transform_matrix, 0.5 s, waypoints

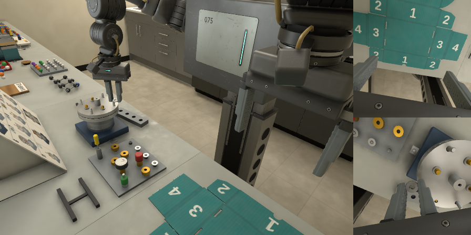R 410 -209 162, 0 1 -100, 69 -73 0, 19. L 424 346 323, 0 0 -100, 0 -100 0, 110. Base. Camera 697 438 517, -56 -63 -53, -76 65 3
right matrix: 0.727 0.686 0.003 0.410 0.686 -0.727 0.009 -0.209 0.008 -0.005 -1.000 0.162; gripper: 0.019
left matrix: 1.000 0.001 0.000 0.424 0.001 -1.000 -0.001 0.346 0.000 0.001 -1.000 0.323; gripper: 0.110
base: 0.000 0.000 0.000

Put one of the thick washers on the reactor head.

right matrix: 0.761 0.649 0.001 0.410 0.649 -0.761 0.005 -0.317 0.004 -0.003 -1.000 0.162; gripper: 0.000
left matrix: 1.000 0.001 0.000 0.424 0.001 -1.000 0.000 0.346 0.000 0.000 -1.000 0.323
